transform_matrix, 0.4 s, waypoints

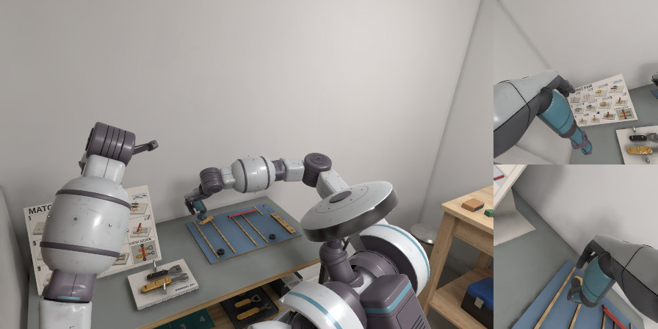R 857 -43 86, 0 -12 -99, 100 -6 0, 14, tips 24 34 134, 26 83 135, 9 54 93. L 659 397 450, 24 -8 -97, -97 -4 -24, 119, tips 22 14 152, 30 -130 154, 6 -130 154. Base. Camera -164 690 884, 64 -65 -40, -70 -71 3
right matrix: 0.063 0.998 -0.005 0.857 0.991 -0.063 -0.117 -0.043 -0.117 0.003 -0.993 0.086; gripper: 0.014; thumb: 0.024 0.034 0.134; index: 0.026 0.083 0.135; middle: 0.009 0.054 0.093
left matrix: 0.016 -0.970 0.243 0.659 -0.996 -0.037 -0.082 0.397 0.088 -0.240 -0.967 0.450; gripper: 0.119; thumb: 0.022 0.014 0.152; index: 0.030 -0.130 0.154; middle: 0.006 -0.130 0.154
base: 0.000 0.000 0.000

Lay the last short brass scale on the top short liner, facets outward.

right matrix: 0.028 1.000 -0.002 0.888 0.991 -0.028 -0.134 -0.098 -0.134 0.001 -0.991 0.042; middle: 0.009 0.054 0.092
left matrix: 0.016 -0.970 0.242 0.659 -0.996 -0.037 -0.081 0.397 0.088 -0.239 -0.967 0.449
